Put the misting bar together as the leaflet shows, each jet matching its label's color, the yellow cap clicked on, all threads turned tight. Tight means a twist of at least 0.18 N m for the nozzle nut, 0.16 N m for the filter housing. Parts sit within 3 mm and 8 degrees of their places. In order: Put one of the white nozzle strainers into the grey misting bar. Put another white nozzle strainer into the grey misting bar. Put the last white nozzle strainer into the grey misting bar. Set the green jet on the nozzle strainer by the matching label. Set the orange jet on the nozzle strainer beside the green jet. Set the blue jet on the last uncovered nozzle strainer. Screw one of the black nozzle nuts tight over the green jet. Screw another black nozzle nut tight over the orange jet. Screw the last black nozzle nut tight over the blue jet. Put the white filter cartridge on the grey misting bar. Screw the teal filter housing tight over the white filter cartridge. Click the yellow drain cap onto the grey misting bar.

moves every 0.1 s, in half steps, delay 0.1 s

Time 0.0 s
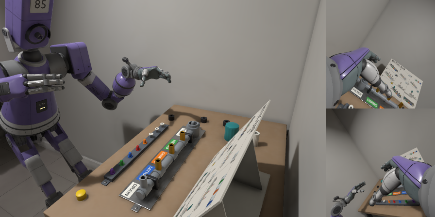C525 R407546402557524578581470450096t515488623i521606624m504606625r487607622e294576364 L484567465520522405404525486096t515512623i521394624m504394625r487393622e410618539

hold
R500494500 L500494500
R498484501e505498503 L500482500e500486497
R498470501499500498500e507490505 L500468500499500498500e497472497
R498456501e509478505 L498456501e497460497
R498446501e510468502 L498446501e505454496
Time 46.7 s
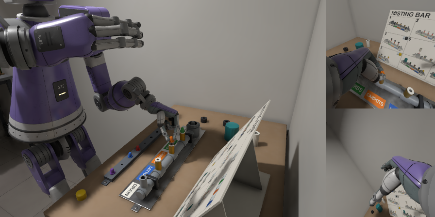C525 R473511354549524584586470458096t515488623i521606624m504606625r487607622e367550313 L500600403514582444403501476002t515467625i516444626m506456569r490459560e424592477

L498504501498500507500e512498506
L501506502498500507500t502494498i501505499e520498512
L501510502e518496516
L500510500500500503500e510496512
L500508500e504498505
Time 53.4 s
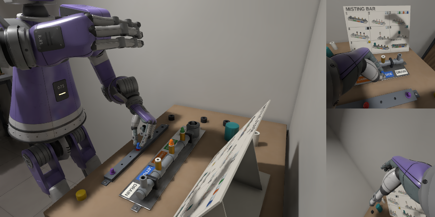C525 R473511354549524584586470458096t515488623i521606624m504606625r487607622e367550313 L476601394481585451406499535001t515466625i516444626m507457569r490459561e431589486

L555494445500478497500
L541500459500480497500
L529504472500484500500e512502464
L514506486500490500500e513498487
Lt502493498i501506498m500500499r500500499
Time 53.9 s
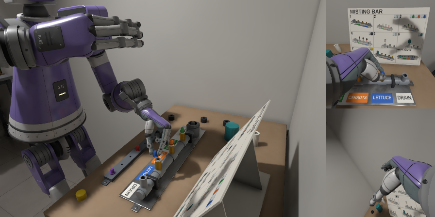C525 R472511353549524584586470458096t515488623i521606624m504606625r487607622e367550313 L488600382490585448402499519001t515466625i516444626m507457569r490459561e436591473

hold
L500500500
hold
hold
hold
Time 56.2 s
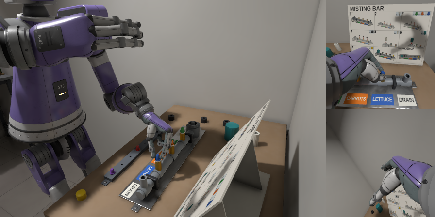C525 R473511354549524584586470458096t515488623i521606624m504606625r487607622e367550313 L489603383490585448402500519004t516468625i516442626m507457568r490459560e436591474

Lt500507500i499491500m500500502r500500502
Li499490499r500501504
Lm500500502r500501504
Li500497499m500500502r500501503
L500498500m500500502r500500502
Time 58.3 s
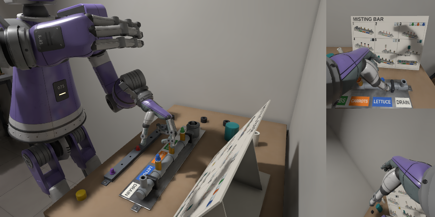C525 R473511354549524584586470458096t515488623i521606624m504606625r487607622e367550313 L489591382490585448402500519086t515507624i521398625m504414625r490460566e440590470

Lt500505499m502479500
hold
hold
hold
L514494517504496499500t500497501i500509502m500504500
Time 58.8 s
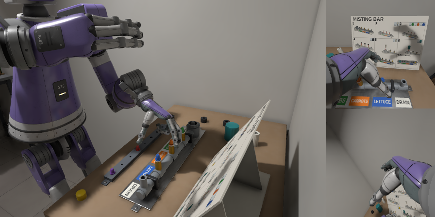C525 R473511354549524584586470458096t515488623i521606624m504606625r487607622e367550313 L489591382490585448402500519096t515512623i524394624m506394625r490460566e440590470

L529490536509492498500t500492501i500514501m500510500
L547490555512490498500t500489501i500516501m500513500
L560494570514490499500t500488500i500512500m500512500e536486535
L566496578514490499500t500488500i500512500m500512500
L570498583514490499500t500488500i500511500m500512500
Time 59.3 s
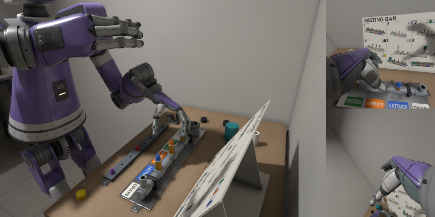C525 R473511354549524584586470458096t515488623i521606624m504606625r487607622e367550313 L503589398495590457401500510070t515497624i524415625m506410625r490460566e447587477

L570500583513490500500t500486500i500505500m500512500
L572502586512490498500t500498500m500501500
L571502584513490497500t500496500i500503500m500501500r500500499
L571504584514490499500t500499500i500502500m500502500r500500501
L572506586514490501500t500496500m500505500
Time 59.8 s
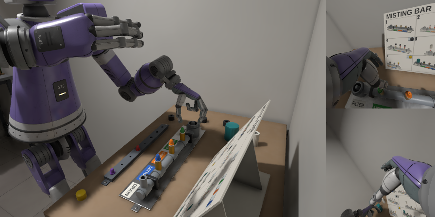C525 R473511354549524584586470458096t515488623i521606624m504606625r487607622e367550313 L522590421500595468400500501051t515487624i524423625m506419625r490460565e454582487

L570508583513490500500i500501500m500501500r500500501
L571510584514490499500t500496500i500502500m500501500r500500498e523472535
L570514583513490500500t500499500i500501500r500500499e524472532
L570516583513490500500t500496500i500502500m500503500r500500498
L571518584513490500500t500501500i500499500m500501500r500500501
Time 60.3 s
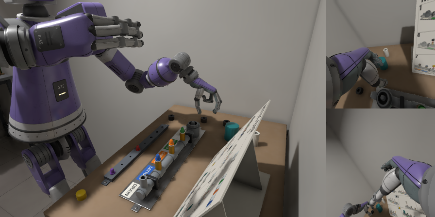C525 R473511354549524584586470458096t515488623i521606624m504606625r487607622e367550313 L541594444501598479400500492045t515483624i524424625m506422625r490460565e461575496

L570520583514488501500t500501500
L568526581514488501500t500501500
L565534576513490500500
L561540572513490500500
L548546556514490501500
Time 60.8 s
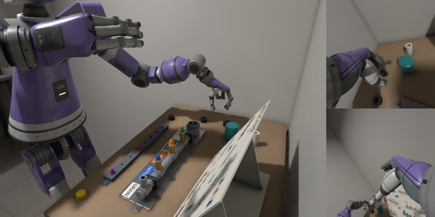C525 R473511354549524584586470458096t515488623i521606624m504606625r487607622e367550313 L559602466501600491402499482046t515484624i524423625m506422625r490460566e467569497

L534548539514490501500
L519542520511492501500
L508530506508494501500
L503516500
hold
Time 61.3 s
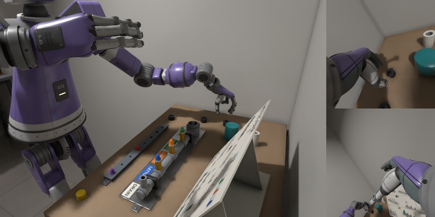C525 R473511353549524584586470458096t515488623i521606624m504606625r487607622e367550313 L564611472499600500403499476046t515484624i524423625m506422625r490460566e470568493

L499500498502500499500
hold
hold
hold
hold
L507518497
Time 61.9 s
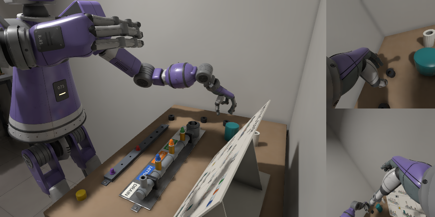C525 R473511354549524584586470458096t515488623i521606624m504606625r487607622e367550313 L564611472500600501403500476046t515484624i524423625m506422625r490460566e470569493

L514534491
L512544490
L510544490t500497500i500503500m500503500
L505538493499500498500t500495500i500505500m500505500
L502526496t500495500i500505500
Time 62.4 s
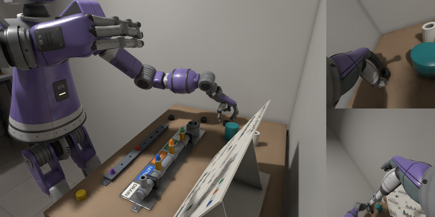C525 R473511353549524584586470458096t515488623i521606624m504606625r487607622e367550313 L567621470500600500403500476041t515481624i524426625m506425625r490460566e472569488

L500516497t500495500i500505500m500505500
Lt500496500i500505500m500505500
L500500500500498500500t500496500i500505500m500505500
Lt500496500i500505500m500505500
Lt500495500i500505500m500505500
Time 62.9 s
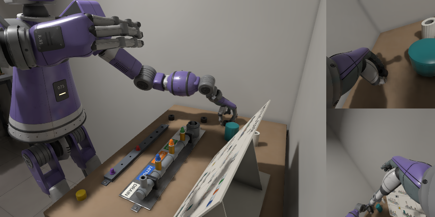C525 R473511354549524584586470458096t515488623i521606624m504606625r487607622e367550313 L567623469500600500403500475028t515476625i524433626m506432625r490460566e471570487

Lt500500499i499500500m500505500
L500496500t500497499i499502499m500501499
L500478500t501491498i499503499m500502499r500500499
L496458498t501487498i500505499r500500497
L487434490t501490498i500504499m500503499
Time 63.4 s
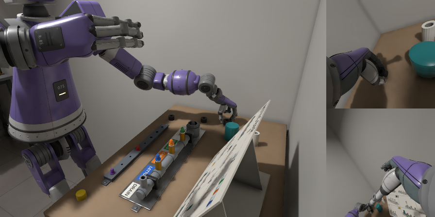C525 R473511354549524584586470458096t515488623i521606624m504606625r487607622e367550313 L567618469501600500403501475026t515474624i524433625m506434625r490460565e471569488

L475420479i500505499r500500497
L459418466m500504498r500500497
L446424456t501491498i499506498m500505498e490502516
L436438446t501489497i499507498r500500497
L427448438r500499497
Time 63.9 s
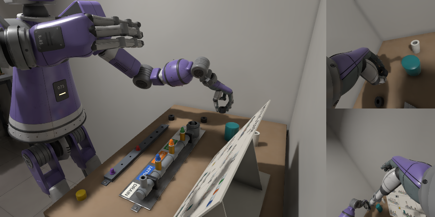C525 R473511354549524584586470458096t515488623i521606624m504606625r487607622e367550313 L555598460501600500403501475025t515474624i524434625m506434625r490460560e469570492

L423462434
L422470432t501489498r500499498
L419478432
L418486430r500499498
L416492429
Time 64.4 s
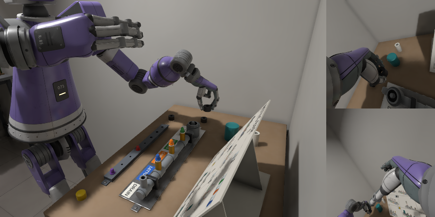C525 R473511354549524584586470458096t515488623i521606624m504606625r487607622e367550313 L534590442501600500403501475025t514474624i525434625m506434625r490458557e464576487

L418500430e486520467
L420510433
L428518440
L444530450
L462538466
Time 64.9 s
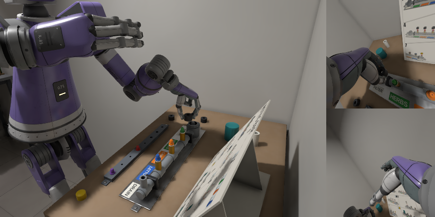C525 R473511353549524584586470458096t515488623i521606624m504606625r487607622e367550312 L514594426501600500403501475025t514474624i525434625m506434625r490458556e459582478

L482538484
L495528497
L500516500t503489497r500499500
hold
hold
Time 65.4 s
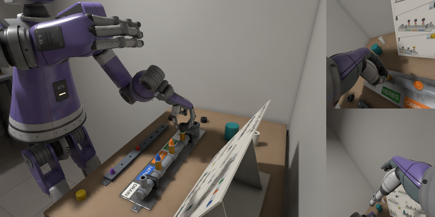C525 R473511354549524584586470458096t515488623i521606624m504606625r487607622e367550313 L512600423500600500403500475025t515474624i525434625m506434625r490457556e455584478

hold
hold
Lt501493499i498505499m500503499
hold
hold
hold
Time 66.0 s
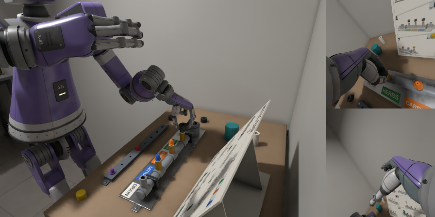C525 R473511354549524584586470458096t515488623i521606624m504606625r487607622e367550313 L512600423500600500403500475026t516475624i523434625m506434625r490457556e455584478

L497504500
L496508501
L497510500t500491498i500505499
L500510500
L500512500
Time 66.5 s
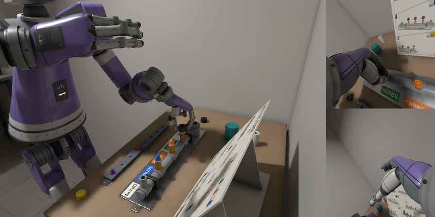C525 R473511354549524584586470458096t515488623i521606624m504606625r487607622e367550313 L511602424500600500403500475025t515474624i524434625m506434625r490457556e454584479

L500512500
L500512500t501491498
L500510500
L500508500t501490498
L500506500i499506499m500504499
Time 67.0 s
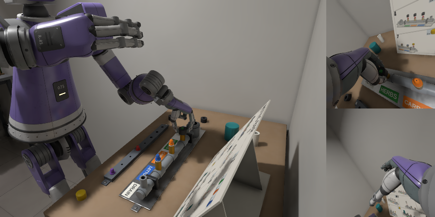C525 R473511354549524584586470458096t515488623i521606624m504606625r487607622e367550313 L511605423500600500403500475025t515474624i524434625m506434625r490457556e453585479

hold
Lt502489497i499506498
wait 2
L500502500500516500500t502483496i498508498m500506498
L502502499500536500500t502482495i498509497m500507497
L502502499500568500500t502481495e511474574
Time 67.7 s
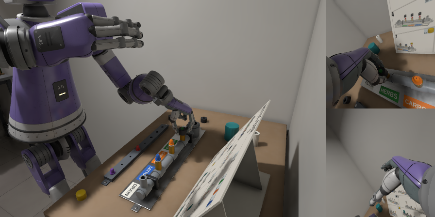C525 R472511353549524584586470458096t515488623i521606624m504606625r487607622e367550313 L511605423501600500401501487024t515474624i524434625m506435625r490457556e453584483

L502502499500594500500
L500502500500608500500i499509498
L500502500498610501500
L500502500498610501500
L499502498498610501500
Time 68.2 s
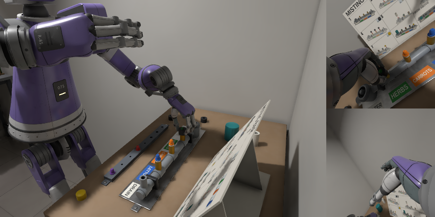C525 R473511354549524584586470458096t515488623i521606624m504606625r487607622e367550313 L511605423500600500431500573024t515474624i524434625m506435624r490457556e461568507

L500502500498608501500
L500502500498608501500
L500502500500610500500e547484462
L500502500500610500500
L498502501498610501500
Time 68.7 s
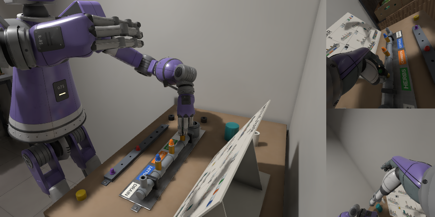C525 R473511353549524584586470458096t515488623i521606624m504606625r487607622e367550312 L511605423501600500524500597024t515473624i524434625m506435624r490457556e474559502

L498502501500610500500
L498502501501608502500
L498502501503608500500
L500502500502608499500e542468412
L499500498502604499500e542450428
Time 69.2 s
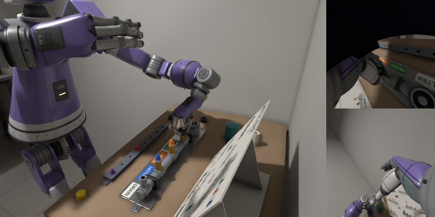C525 R473511353549524584586470458096t515488623i521606624m504606625r487607622e367550313 L511605423500600499595500531024t515473624i524434625m506434624r490457556e486554479

L498500501500586500500e534450449
L500500503500560500500t502487496i499508498m500506498e525460467
L501500502500512500500t501495499i500502499m500502499e514470499
L500500503502464499500t500501500i500499500m500499500
L500500503500426500500t500501500i500498500m500499500
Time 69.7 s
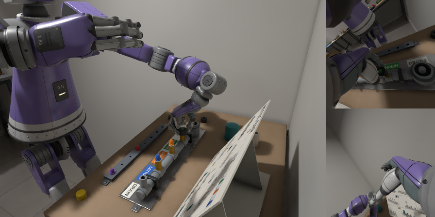C525 R473511353549524584586470458096t515488623i521606624m504606625r487607622e367550313 L511605423500600500600500500026t514474624i525434625m506433625r490457556e492545474

L500500500499404498500t501502500i500498500m500498500
L500500500499394498500t501502500i500497500m500498500
L500500500498392501500t501505500i500494500m500495500r500501501
L502498499498392501500t500506500i499493500m500493500r500501505
L502498499497392500500m500495500r500503507e461486591
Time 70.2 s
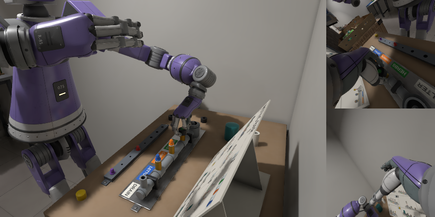C525 R473511354549524584586470458096t515488623i521606624m504606625r487607622e367550313 L511606424500600501560499580037t515480624i524427625m506427625r490458558e484548497

L502498499497394500500t500502500r500502507
L500498500497394500500r500501505
L499498498497402500500e466494553
L497496497497408500500r500500502e462520536
L497496497497408500500e455554514
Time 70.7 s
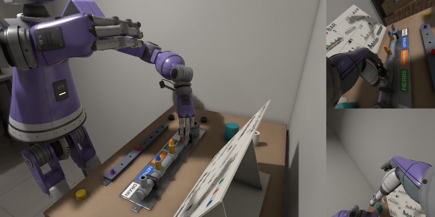C525 R473511354549524584586470458096t515488623i521606624m504606625r487607622e367550313 L511606424499600501472499596042t515482624i524425625m506425625r490460565e475546513

L500496497499402498500
L502498499499394498500e465570477
L503496497499392496500
L503498500500392497500t500495500i500504500m500504500
L503498500500394500500
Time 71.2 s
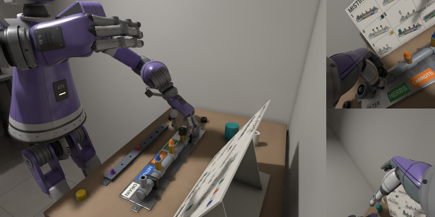C525 R473511354549524584586470458096t515488623i521606624m504606625r487607622e367550313 L511605423500600500406500533040t515481624i524425625m506426625r490460566e466565504

L499498498500406500500i500504500m500504500
L499498498502426499500t500496500i500504500m500504500
L497500500502450499500i500504500m500504500
L500500500503476500500t500496500i500504500m500504500
L500500500t500502500i500504500m500504500
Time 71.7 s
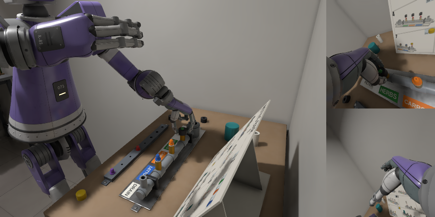C525 R473511353549524584586470458096t515488623i521606624m504606625r487607622e367550313 L511605423500600499403500476028t515475624i524432625m506432625r490460566e464576488

Li500504500m500504500
Lt501498500i499500500m500499500
L499500498500514500500t501490498i499503499m500503499r500500499
L499500498500536500500t502483496i499506498m500506497r500500497e506480542
L501502502500562500500t502481495i499509498m500509497
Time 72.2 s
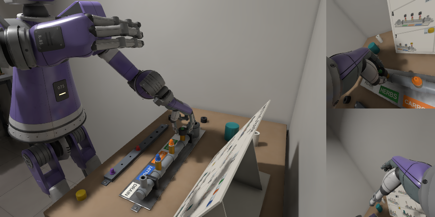C525 R473511353549524584586470458096t515488623i521606624m504606625r487607622e367550313 L511605423500600500401500487026t515474624i523433625m506434625r490460565e465574491

L501500502498586501500i499509497r500500497
L500500500498602501500t501482495i499509497r500500497
L500500500500606500500t500482495
L500500500498604501500r500500497
L497502500498602501500r500499497
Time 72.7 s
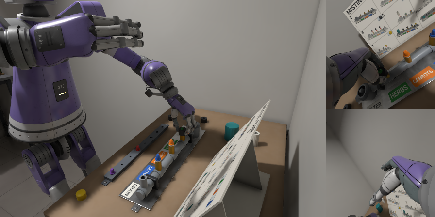C525 R473511354549524584586470458096t515488623i521606624m504606625r487607622e367550313 L511605423500600501428499569024t515474624i523434625m506435625r490460560e468557511

L497500500498600501500e539426520
L500500500498592501500r500499497e544434500
L501500502498588501500
L501500502498594501500
L500500500498598501500r500499499
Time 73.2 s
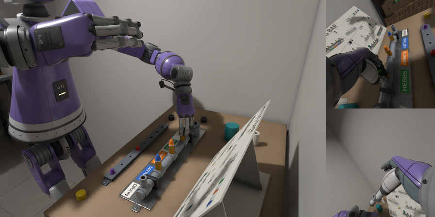C525 R472511353549524584586470458096t515488623i521606624m504606625r487607622e366550313 L511605423500600500507500600024t515473624i523433625m506434625r490458556e478546509

L500500500500604500500
L500500500500606500500
L500500500500606500500
L500500500500604500500
L498500501502606499500
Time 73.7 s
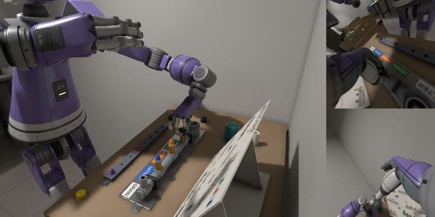C525 R473511354549524584586470458096t515488623i521606624m504606625r487607622e367550313 L511605423500600499586501551024t515473624i523433625m506434625r490457556e487549487

L500500500502604499500e529482415
L500500500502586499500
L500498500502562499500t501487497i499508499m499507498e514478457
L501498502500518500500t500495499i500503499m500503499
L501498502500468500500t500501500i500499500m500499500
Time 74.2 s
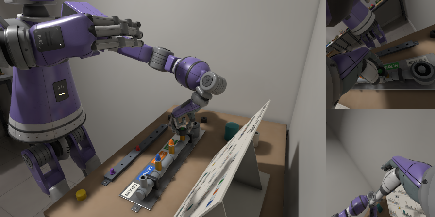C525 R472511353549524584586470458096t515488623i521606624m504606625r487607622e367550312 L511605423500600500599500490025t515474624i523433625m506434625r490457556e492545472

L498500501500430500500t500501500
L498500501500406500500t501502500i500498500m500499500e483506578
L501500502500394500500t501502500i500497500m500498500
L501500502500392500500t500505500i500495500m500494500r500500501
L500500500498394501500t500505500i500494500m500492499r500501505
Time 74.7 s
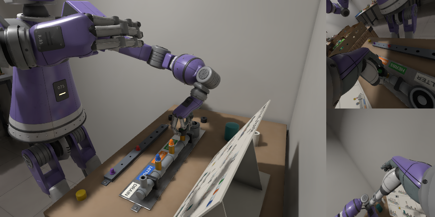C525 R473511354549524584586470458096t515488623i521606624m504606625r487607622e367550313 L511605423500600501575499566033t515477624i524429625m506430626r490457556e487547492

L500498500497394500500t500504500i500496500e462486593
L500498500497398500500m500497500r500501505
L498500501497402500500r500501505
L499500498497408500500r500501505
L497498497498412501500m500501500e472500536
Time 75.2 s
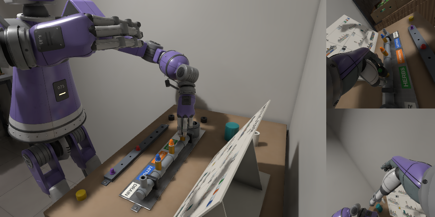C525 R473511354549524584586470458096t515488623i521606624m504606625r487607622e367550313 L511606424500600501493499600042t515481624i524425625m506424625r490459564e478542511

L496498498498416501500e465532521
L499500498499410498500e461556506
L500500500499402498500
L503498500499396498500
L503498500499394498500t500498500i500502500m500503500
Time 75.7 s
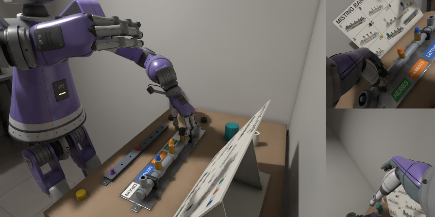C525 R472511354549524584586470458096t515488623i521606624m504606625r487607622e367550313 L511605423500600500420500560041t515481624i524425625m506425625r490460566e470555511

L502500499500392500500t500495500i500504500m500505500
L499500498503394500500
L499500498503414500500t500496500i500504500m500505500
L499500498502436499500t500496500i500504500m500505500
L498502501503464500500t500499500i500504500m500505500
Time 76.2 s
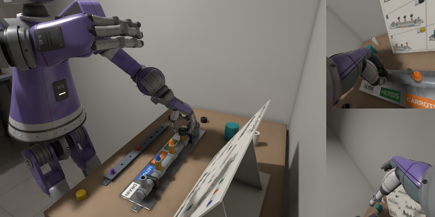C525 R473511353549524584586470458096t515488623i521606624m504606625r487607622e367550313 L511605423500600499402500481030t515476624i524431625m506432625r490460566e467572491

Lt500502500i500504500m500505500
L500500500i500504500m500499500
Li500504500m500499500
L499500498500504500500t501494499i500501500m500503499
L499500498500524500500t501487498i499504499m500507498r500500498
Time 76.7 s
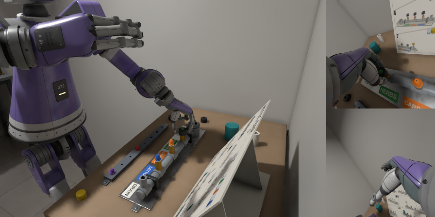C525 R473511354549524584586470458096t515488623i521606624m504606625r487607622e366550313 L511605423500600500403500476028t515477624i524434626m506434625r490460566e467572489

L499502498500548500500t502481496i499507498m499510497r500500497
L500502500500574500500t501488497i499505498m500507497e508454576
L500500500500596500500m500506498r500500497
L500500500498604501500t500488497i499505498m500507498r500500497
L498500501498606501500t500486496i499507498
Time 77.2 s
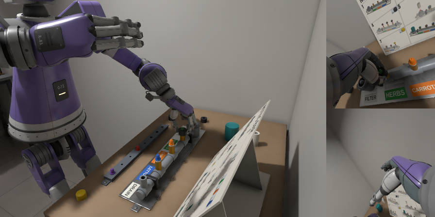C525 R473511354549524584586470458096t515488623i521606624m504606625r487607622e367550313 L511605423500600501411500545025t516474624i523434625m506435625r490459561e469560507

L498500501498600501500t500485496m500509497r500499497
L498502501498594501500t500484496i499508498e525438524
L501502502498592501500t500485496m500510496r500499497
L501500502498588501500
L501500502500588500500
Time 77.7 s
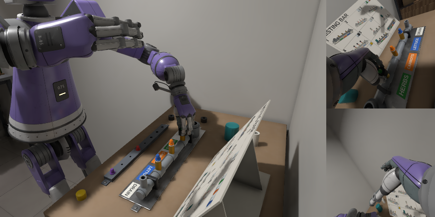C525 R473511353549524584586470458096t515488623i521606624m504606625r487607622e367550312 L511605423500600500478500597024t515474624i524434625m506435625r490458557e475546513

L501500502500596500500r500499498
L501500502500602500500
L501500502501606502500
L500500500501606502500
L500500500501608502500
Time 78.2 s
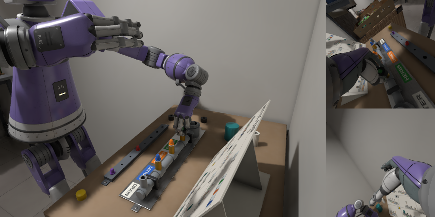C525 R473511353549524584586470458096t515488623i521606624m504606625r487607622e367550312 L511605423501600499564500577024t515473624i524434625m506435625r490457555e484549496

L500500500501608502500e540486403
L500500500502608499500
L501500502502600499500
L501500502503580500500
L501498502503550500500t499490498i499505499m500506498e511484460
